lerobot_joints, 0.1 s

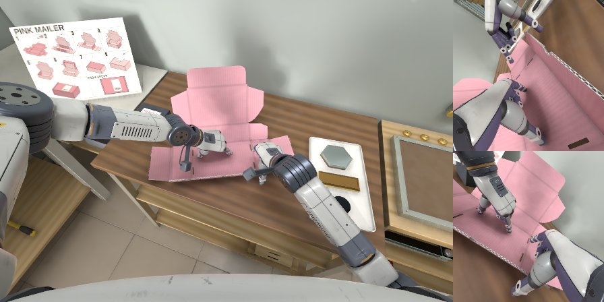R joints 6 22 -30 116 5 -65 31, 494 -102 56, 15 13 -98, 97 16 17, 72, tips 15 -13 123, 15 105 124, 7 44 74, -10 41 66, -22 39 60. L joints 80 26 -122 82 93 -14 -35, 567 41 13, 27 2 -96, -12 99 -1, 72, tips 15 13 123, 15 -104 124, 6 -44 74, -10 -40 66, -22 -39 59. Torso joints 776. Base. Head 0 55. Camera 119 0 657, 58 0 -81, 0 -100 0
{"right_j1.pos": 5.7, "right_j2.pos": 21.8, "right_j3.pos": -30.0, "right_j4.pos": 116.4, "right_j5.pos": 5.0, "right_j6.pos": -65.1, "right_j7.pos": 31.3, "right_grip.pos": 75, "right_thumb_x.pos": 15.0, "right_thumb_y.pos": -12.9, "right_thumb_z.pos": 122.5, "right_index_x.pos": 15.5, "right_index_y.pos": 105.3, "right_index_z.pos": 123.8, "right_middle_x.pos": 6.6, "right_middle_y.pos": 43.7, "right_middle_z.pos": 74.3, "right_ring_x.pos": -9.8, "right_ring_y.pos": 40.5, "right_ring_z.pos": 65.8, "right_little_x.pos": -21.7, "right_little_y.pos": 38.8, "right_little_z.pos": 59.6, "left_j1.pos": 80.3, "left_j2.pos": 25.7, "left_j3.pos": -121.5, "left_j4.pos": 82.5, "left_j5.pos": 93.1, "left_j6.pos": -13.6, "left_j7.pos": -34.9, "left_grip.pos": 75, "left_thumb_x.pos": 15.0, "left_thumb_y.pos": 12.9, "left_thumb_z.pos": 122.8, "left_index_x.pos": 15.3, "left_index_y.pos": -104.3, "left_index_z.pos": 123.9, "left_middle_x.pos": 6.0, "left_middle_y.pos": -43.7, "left_middle_z.pos": 73.9, "left_ring_x.pos": -10.0, "left_ring_y.pos": -40.0, "left_ring_z.pos": 65.7, "left_little_x.pos": -21.6, "left_little_y.pos": -39.1, "left_little_z.pos": 59.4, "t1.pos": 775.8, "forward.pos": 0.0, "left.pos": 0.0, "turn_left.pos": 0.0, "pan.pos": 0.0, "tilt.pos": 54.5}

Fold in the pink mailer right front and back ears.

{"right_j1.pos": 4.3, "right_j2.pos": 26.1, "right_j3.pos": -25.9, "right_j4.pos": 115.9, "right_j5.pos": 14.1, "right_j6.pos": -60.7, "right_j7.pos": 30.5, "right_grip.pos": 75, "right_thumb_x.pos": 15.1, "right_thumb_y.pos": -13.0, "right_thumb_z.pos": 122.5, "right_index_x.pos": 15.5, "right_index_y.pos": 105.4, "right_index_z.pos": 124.1, "right_middle_x.pos": 6.6, "right_middle_y.pos": 43.7, "right_middle_z.pos": 74.4, "right_ring_x.pos": -9.8, "right_ring_y.pos": 40.6, "right_ring_z.pos": 65.5, "right_little_x.pos": -21.1, "right_little_y.pos": 39.2, "right_little_z.pos": 59.4, "left_j1.pos": 78.4, "left_j2.pos": 25.4, "left_j3.pos": -120.9, "left_j4.pos": 80.9, "left_j5.pos": 94.9, "left_j6.pos": -14.2, "left_j7.pos": -37.7, "left_grip.pos": 60, "left_thumb_x.pos": 23.1, "left_thumb_y.pos": -2.3, "left_thumb_z.pos": 126.8, "left_index_x.pos": 18.7, "left_index_y.pos": -91.0, "left_index_z.pos": 126.8, "left_middle_x.pos": 6.5, "left_middle_y.pos": -43.6, "left_middle_z.pos": 74.1, "left_ring_x.pos": -10.0, "left_ring_y.pos": -40.1, "left_ring_z.pos": 66.3, "left_little_x.pos": -21.3, "left_little_y.pos": -39.1, "left_little_z.pos": 59.9, "t1.pos": 775.0, "forward.pos": -0.1, "left.pos": 0.0, "turn_left.pos": 0.0, "pan.pos": -0.1, "tilt.pos": 54.5}
